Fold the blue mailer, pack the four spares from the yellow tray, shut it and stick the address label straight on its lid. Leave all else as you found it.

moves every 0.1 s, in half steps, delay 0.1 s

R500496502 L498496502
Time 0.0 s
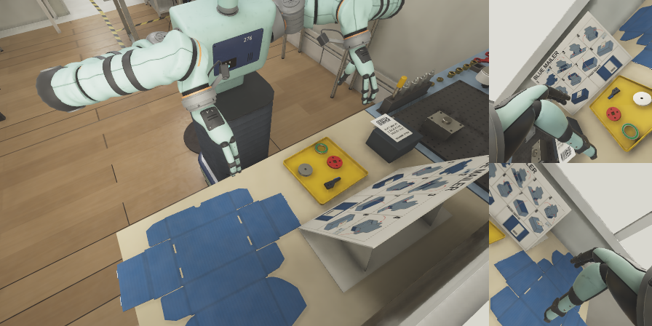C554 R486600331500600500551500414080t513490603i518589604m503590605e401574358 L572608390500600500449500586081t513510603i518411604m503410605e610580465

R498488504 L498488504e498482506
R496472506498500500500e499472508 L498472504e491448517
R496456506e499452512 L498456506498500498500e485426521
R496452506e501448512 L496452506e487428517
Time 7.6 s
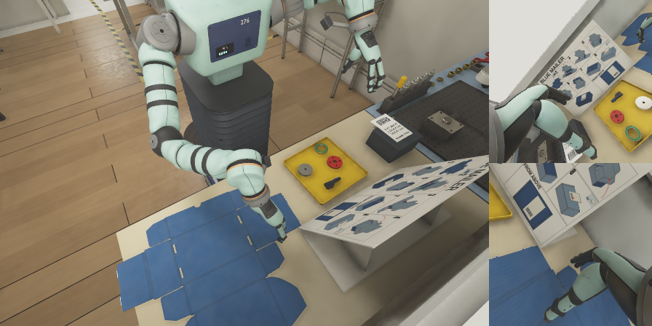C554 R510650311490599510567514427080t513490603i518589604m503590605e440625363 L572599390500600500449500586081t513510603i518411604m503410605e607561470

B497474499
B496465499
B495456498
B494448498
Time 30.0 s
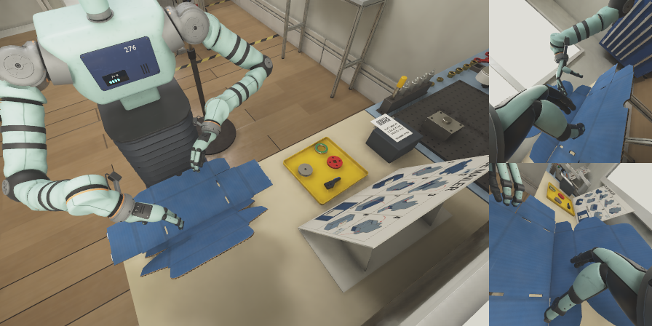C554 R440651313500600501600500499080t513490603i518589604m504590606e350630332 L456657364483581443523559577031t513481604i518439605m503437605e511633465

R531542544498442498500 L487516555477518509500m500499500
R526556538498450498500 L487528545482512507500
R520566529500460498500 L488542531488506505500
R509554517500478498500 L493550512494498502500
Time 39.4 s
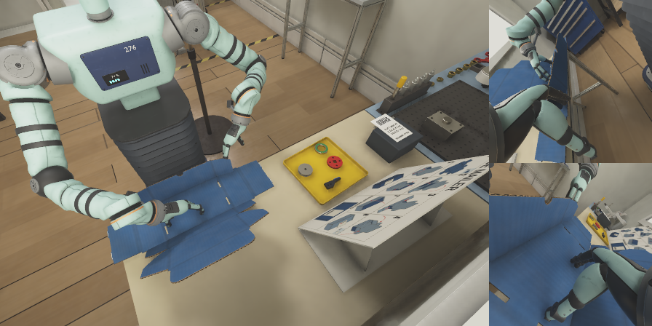C554 R448667323503600501590497544080t513490602i518589604m504590605e361635338 L485663381509599493556500583081t513511603i518412605m503411605e506637472

L505482460
Rt501504501 L497486458502500504500
L489488459502500504500
L484492461502500504500
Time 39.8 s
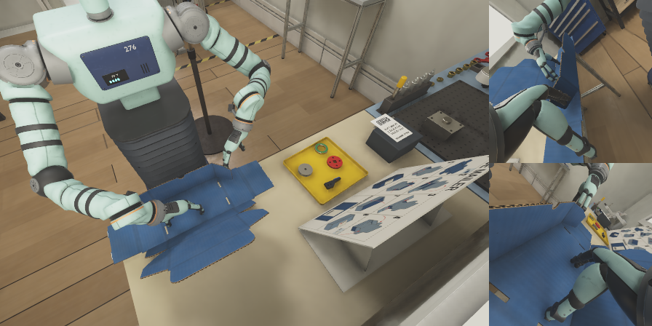C554 R448667323503600501590497544080t513490602i518589604m504589605e361635338 L485660372507600495557500582081t513511603i518412605m504411606e509636461

L476496463m499498499
L470498468500500502500
L464500474
L461504482m500499500e480518473
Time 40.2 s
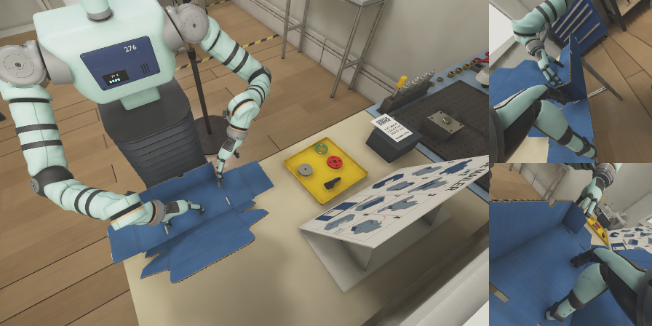C554 R448667323503600501589497545080t513490603i518589604m504589605e361635338 L480660364505600497557500582081t513511603i517413605m503410605e509637452

L457506491i500497499m500501501
L456508501i501496498
L458512509
L466510508i501496499
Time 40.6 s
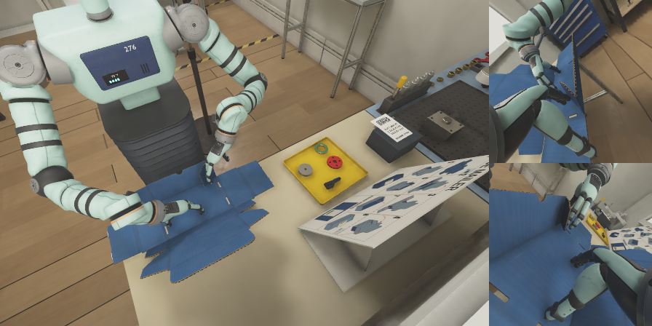C554 R448667323503600501589497545080t513490603i518589604m504589605e361635338 L471662363505600496557500582081t513511603i517412605m503410605e505641448

L480504503
Rm501492502 L498496492
L513486481i501498499
L525480476
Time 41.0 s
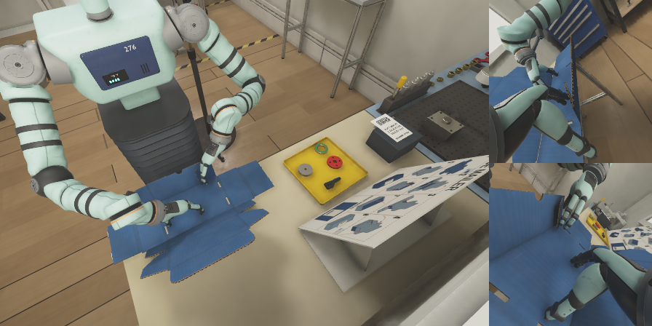C554 R448667323503600501589497545080t513490603i518589604m503590605e361635338 L468663362505600496557500582081t513511603i518409603m503411606e503642447

L531480478
L533480480i501500500e511488481
L533480480i500502501
Rm502492502 L543486485502502502500
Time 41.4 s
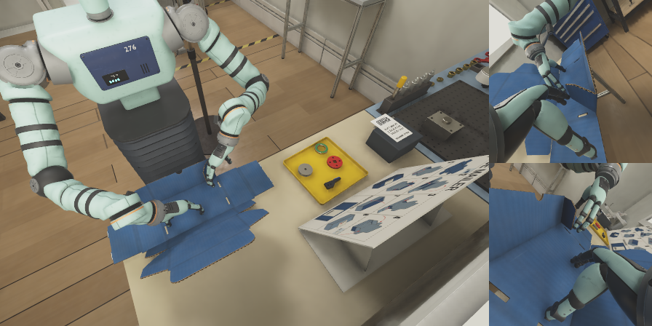C554 R448667323503600501589497545080t513491603i518589604m503590605e361635338 L475659357504600496557500582081t513511603i518409603m503411606e507639443

L564498496504508504500
L580506503504512508500
L586506499507508512500e518480497
Rt501503500 L585500485511498517500e515476477
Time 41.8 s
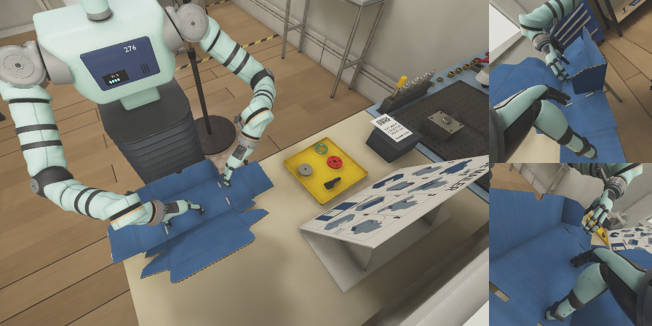C554 R448667323503600501589497545080t513491603i518589604m503590605e361635338 L490659357499600500562501579081t513511603i518411604m503411606e511634443

L584494471515486521500e515470457
L582490463520480525500
L580490459520478527500
L567502454515480521500
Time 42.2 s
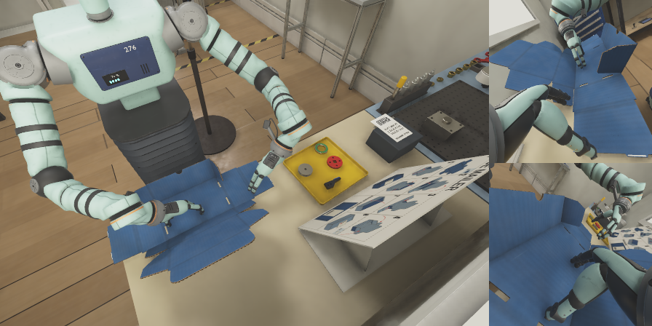C554 R448667323503600501589497545080t513491602i518589604m504590605e361635338 L508658350480597511553501584081t513511603i518411604m503411606e515628435

L545530443
L521540447
L504524472
hold
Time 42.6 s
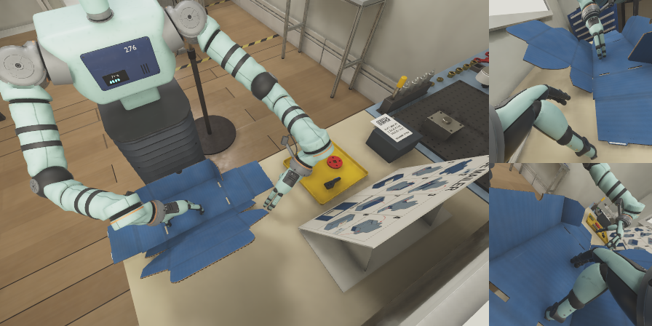C554 R448667323503600501589497545080t513491602i518589604m504590605e361635338 L517664340472595515548501588081t513511603i518411604m503411606e512622419

hold
Rt500503501
Rm501491502
hold
Rm501492501 L488496495
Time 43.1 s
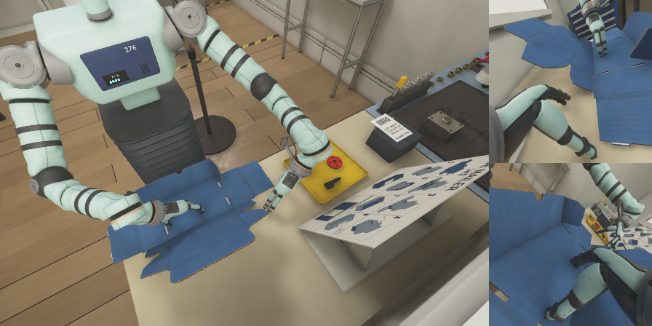C554 R448667323503600501589497545080t513490602i518589604m504590605e361635338 L517664339473595514548500588081t513511603i518411604m503411606e511622418

L459496483
L445492481500502500500
L454484503500504498500
L467478524498508496500
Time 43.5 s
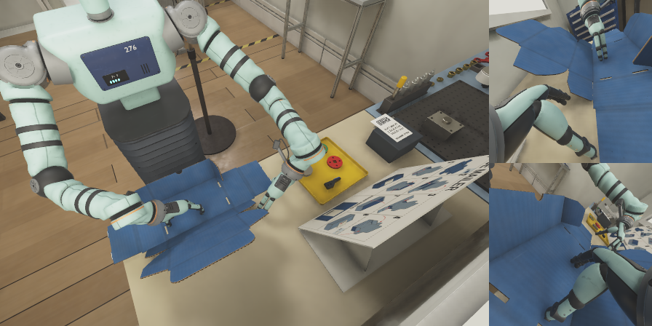C554 R448667323503600501589497545080t513490602i518589604m503589605e361635338 L510663337473595514548500588081t513511603i518411604m503411606e510624418

Rm501492502 L474478532496512494500
L472482532496516494500
L468484528496520492500
L461488522496520492500
